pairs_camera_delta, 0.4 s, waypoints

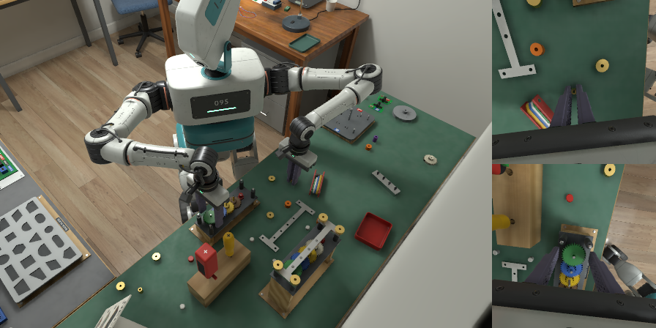R -110 161 1097, -1 65 76, -73 -53 44, 64. L 170 58 1289, -2 65 76, -72 -53 44, 11. Base. Camera 1029, 2 -65 -76

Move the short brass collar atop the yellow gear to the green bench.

R: position x=+1 y=+0 z=+0 rotation rx=+0.0 ry=+0.1 rz=+0.1 grip=-40 | L: position x=+0 y=+2 z=+2 rotation rx=-0.1 ry=+0.0 rz=-0.1 grip=+40 | base forward=+0 left=+0 turn_left=+0.0
